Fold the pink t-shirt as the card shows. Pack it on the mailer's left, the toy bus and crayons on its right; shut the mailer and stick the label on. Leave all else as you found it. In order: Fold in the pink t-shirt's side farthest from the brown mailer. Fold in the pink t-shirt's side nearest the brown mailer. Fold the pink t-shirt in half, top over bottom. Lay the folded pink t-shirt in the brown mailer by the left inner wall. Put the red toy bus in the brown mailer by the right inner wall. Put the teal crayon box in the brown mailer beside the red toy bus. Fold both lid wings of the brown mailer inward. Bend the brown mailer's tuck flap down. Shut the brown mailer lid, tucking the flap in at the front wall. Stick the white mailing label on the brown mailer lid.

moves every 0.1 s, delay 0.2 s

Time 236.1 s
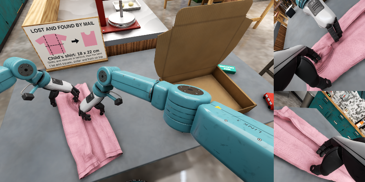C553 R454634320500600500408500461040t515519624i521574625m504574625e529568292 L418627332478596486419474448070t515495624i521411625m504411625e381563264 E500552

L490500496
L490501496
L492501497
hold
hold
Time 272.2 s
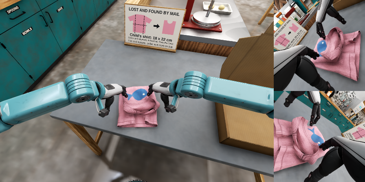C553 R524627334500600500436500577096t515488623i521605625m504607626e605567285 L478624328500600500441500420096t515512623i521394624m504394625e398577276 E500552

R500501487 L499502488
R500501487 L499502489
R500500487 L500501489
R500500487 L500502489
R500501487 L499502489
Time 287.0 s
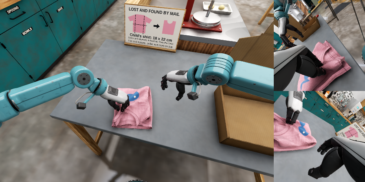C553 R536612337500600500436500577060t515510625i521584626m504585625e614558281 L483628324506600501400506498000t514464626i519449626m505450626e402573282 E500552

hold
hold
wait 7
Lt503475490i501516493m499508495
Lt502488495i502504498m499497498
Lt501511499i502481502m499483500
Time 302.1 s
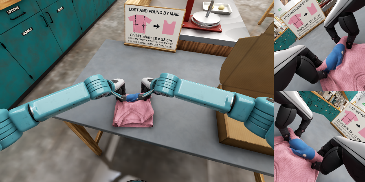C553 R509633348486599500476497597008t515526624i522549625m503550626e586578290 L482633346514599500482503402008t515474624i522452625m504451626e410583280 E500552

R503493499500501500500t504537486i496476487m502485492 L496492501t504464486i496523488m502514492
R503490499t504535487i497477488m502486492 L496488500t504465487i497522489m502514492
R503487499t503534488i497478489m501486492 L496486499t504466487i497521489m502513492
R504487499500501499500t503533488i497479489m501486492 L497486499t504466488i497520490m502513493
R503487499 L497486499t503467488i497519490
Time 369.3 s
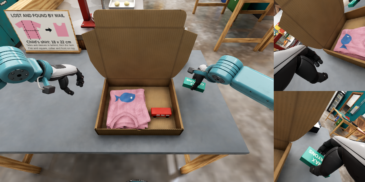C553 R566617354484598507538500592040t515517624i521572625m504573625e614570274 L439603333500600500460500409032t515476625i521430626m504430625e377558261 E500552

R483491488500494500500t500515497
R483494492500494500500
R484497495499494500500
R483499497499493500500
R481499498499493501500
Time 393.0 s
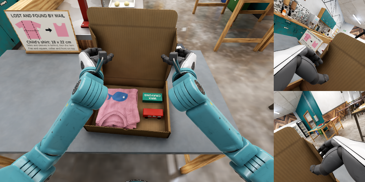C553 R531577353453531583587500549037t515520624i522572625m504571625e581602265 L470577353543530585589500455037t515481625i521432624m504426626e430605259 E500552

R499501500500499500500i499500500m500503501
Ri500501500m500504501
Ri500502500
Ri500502500 L500500500i500499500
Ri500502500
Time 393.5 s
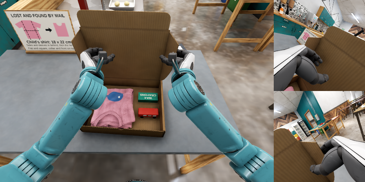C553 R529577352452531582586500551037t516520624i521570625m504573625e581602265 L471577353545531584588500453040t515481625i521427625m504426626e428604260 E500552

hold
Ri500501500
hold
R500500499t500504500i500496500m500496500 L499500499t500496500i500503500m500504500
R501500495500499500500t500503500i500498500m500499500 L496500496500502500500i500502500m500502500
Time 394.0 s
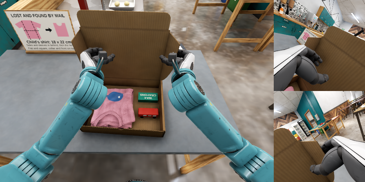C553 R529577352452531582586500551039t516520624i521573625m504575625e581602265 L471577353545531584588500453040t515481625i521426625m504426626e428604260 E500552

R503500489t500508499i500495499m500498499 L492501493500503500500t501491499i500505500m500504499
R504500485501499500500t500512497i500493498m500497498e511501491 L488500489500505500500t500499500i500501500m500502499
R505500483501498500500t501513497i500492498m500496499 L485500487501506500500t500494499i500504499m500504499
R507500487501497501500t501511497i500491498m500495499 L482500485501507500500t500502500i500501500m500501500
R509500492501495501500t500507499m500495500 L480500485501508499500
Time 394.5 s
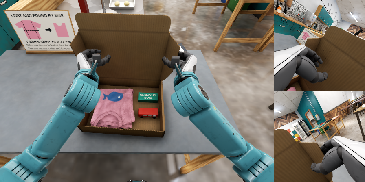C553 R531577349451531581585500552028t516527624i521569625m504572624e583602262 L468577350548531582586500449030t516474624i521430625m504430625e424605257 E500552

R511501497501493500500t499489503i500505502m500500501 L478500488500509499500m500499500
R512501500500492500500i500509502 L478500492500510500500t500501500e457483483
R513500501500491500500i500510502 L478500496500510500500m500499500e457479485
R513500502500491500500i500502501 L477500500501510499500e460476486
R514500502500491500500i500499500 L476501502501509500500e462474486
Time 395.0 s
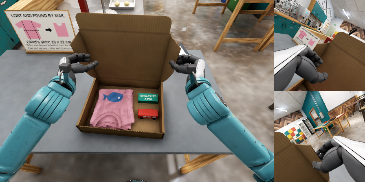C553 R535577345442529576580500560025t516529624i521568625m504569625e594600257 L458577343561530574577500437030t515476624i521431625m504431625e405600247 E500552

R514500502500491501500 L475501503500509500500
R513500503500491501500 L475501503500510500500
R512501503500491500500 L476500503500510500500
R511501503501491500500 L476500504500509499500
R510500503501491500500 L477500504500509499500
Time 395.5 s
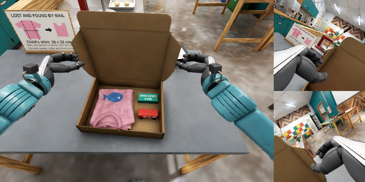C553 R542577346430529565568501573030t515524625i521570626m504569625e609592253 L446577343573529562565500424031t515476624i521431625m504430625e385585239 E500552

R509500504500491500500 L479500504500510500500
R507500505500490500500 L482500504500510500500
R505501506500491500500 L485500505500510500500
R504500506500492501500 L488501505500509500500
R503500505500493501500 L492500505501507500500
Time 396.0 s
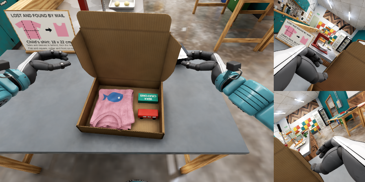C553 R546577347420528552555500584031t515524625i521570626m504569625e620581251 L435577344583528548550500413031t515476624i521431625m504430625e373566237 E500552

R502500505500495500500 L495500504501505500500
R502500505500496500500 L498500505500505500500
R502500505500496500500 L498500505500504500500
R502500505500496500500 L496500506500504500500
R501500506500496500500 L496501508499504499500
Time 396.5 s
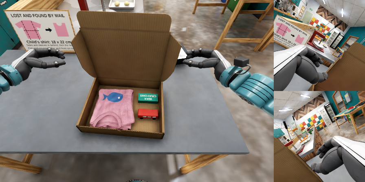C553 R547577350414527543545500590031t515524625i521570626m504569625e624575252 L431577346589527537538500408031t515476624i521431625m504430625e369552242 E500552

R500501507500495500500 L495500510500505499500
R502500508500496500500 L496501511500505500500
R502500508500495500500 L497501513500506501500
R501500510500492500500 L496500519500507500500
R500500513500491501500 L496501524499509500500
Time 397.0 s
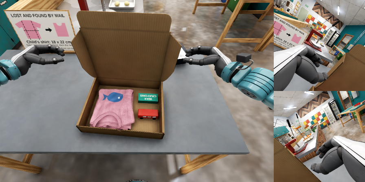C553 R548577353411527536537500593031t515524625i521570626m504569625e625570256 L429577351592526530531500405031t515476624i521431625m504430625e369544249 E500552

R500501514500491501500 L496501525499509500500
R502500514500492500500 L497500523500509500500
R500500512500493501500 L498500518500508500500
R500500509500494501500 L499500515500507500500
R504500508500494499500e493463520 L500501513500506500500
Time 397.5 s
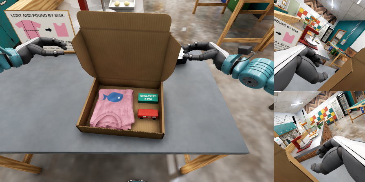C553 R547578359406526522523500597031t515524625i521570626m504569625e627555265 L427577361595526515516500401031t515476624i521431625m504430625e375542264 E500552

R502500508500494498500e490469520 L504500511500507500500
R494500508500493499500e488480519 L509500508500507500500
R485501507499494499500 L515501506500506500500
R482501505499495500500 L518500504500505500500
R484500503500496500500 L517499502500504500500
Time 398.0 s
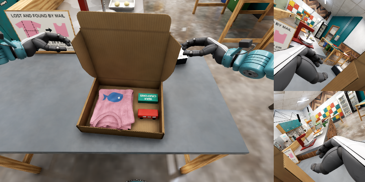C553 R547577363404526511511499599031t515524625i521570626m504569625e622539277 L428577367597526502502500400031t515476624i521431625m504430625e382543275 E500552

R488500502500497500500 L513499501500503500500
L507500501
R498500501500499500500
R500500500
R500500500
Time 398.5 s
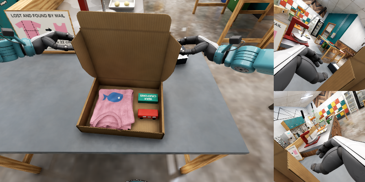C553 R540577364404526505505500600031t515524625i521570626m504569625e618537282 L435577369596526496496500400031t515476624i521431625m504430625e386544279 E500552

R501501498 L500500499
R502500494 L502500495
R502500490 L505500492
R499500489 L506500490
R497500491 L507500490
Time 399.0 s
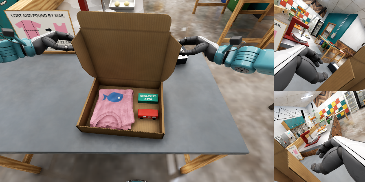C553 R540578364404526504504500600031t515524625i521570626m504569625e619537281 L436578368596526496496499400031t515476624i521431625m504430625e385543278 E500552

R494500494 L508500492
R493500496 L508500495e498496499
R492500497 L508500497
R491500496 L508500498
R490500496 L507500498
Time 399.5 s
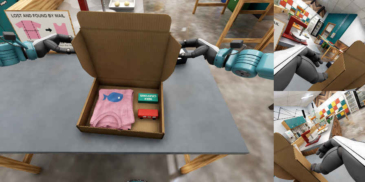C553 R539577359404526504504500600031t515524625i521570626m504569625e621539279 L440577364596526496496500400031t515476624i521431625m504430625e382542275 E500552

R490500496t500499500 L506500498
R490500497 L507500498
R491500499t500498500 L507500498
R492500499 L507500499
R492500499 L507500499t500501501
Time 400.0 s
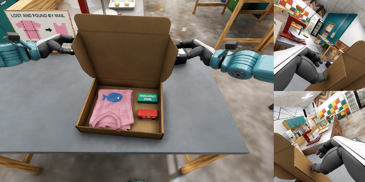C553 R534577358404526504504500600029t515525624i521570626m504569625e621542278 L443577363596526496496500400030t515476624i521431625m504430625e382542275 E500552

R491500500t501498501 L508500499
R491500501t501498501 L508500499
R491500502 L508500500
R492500502 L509500501t501501500
R492500502 L509500501
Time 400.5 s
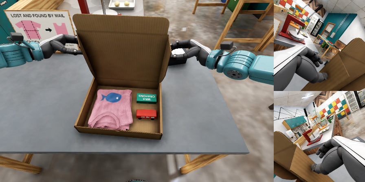C553 R531577357404526504504500600031t514524624i521570626m504569625e620544279 L446577362596526496496499400031t514476625i521431625m504430625e382542275 E500552

R492501502 L508501501t502500500
Rt501498500
R496501501 Lt503499500
L502500500
hold
